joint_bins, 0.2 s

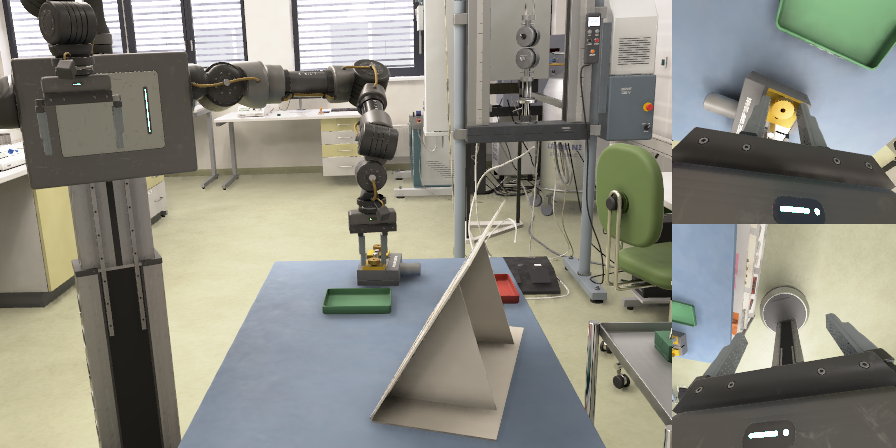R joints 153 7 -126 124 -34 39 -154, 379 -80 413, 0 0 -100, 0 -100 0, 110. L joints 12 90 -45 116 -60 -14 -90, 275 547 64, 0 0 -100, -39 -92 0, 38. Torso joints 848. Base. Camera 1673 -184 562, -88 40 -25, 42 90 -4

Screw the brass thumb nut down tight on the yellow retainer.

128 128 128 128 128 128 128 255 129 130 129 130 126 130 130 88 128 128 128 128
